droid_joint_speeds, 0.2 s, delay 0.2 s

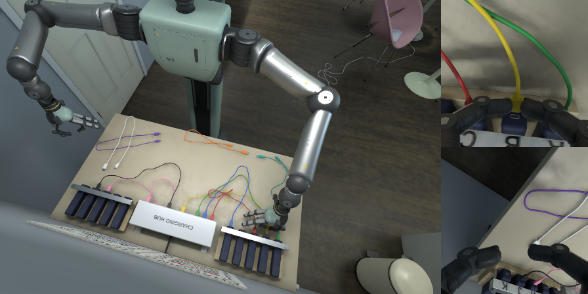R joints 104 84 -110 110 -70 3 -14, 465 -434 139, 19 16 -97, -65 76 0, 26, tips 0 -23 129, 23 101 130, 0 21 130, -23 103 129. L joints 93 65 -123 77 -38 5 17, 616 515 40, 38 -6 -92, 1 100 -6, 7, tips 0 15 129, 23 -101 130, 0 -9 130, -23 -103 128. Torso joints 770. Base. Camera 768 306 966, -46 -8 -89, -26 96 5

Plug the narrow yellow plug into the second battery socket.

[0.00, 0.00, 0.00, 0.00, 0.00, 0.00, 0.00, 0.80, 0.000, 0.000, 0.000, 0.000, 0.000, 0.000, 0.000, 0.000, 0.000, 0.000, 0.000, 0.000, -0.03, -0.07, 0.01, -0.09, 0.01, 0.04, 0.00, 1.00, 0.000, 0.000, 0.000, 0.000, 0.000, 0.000, 0.000, 0.000, 0.000, 0.000, 0.000, 0.000, 0.000, 0.000, 0.000, 0.00]
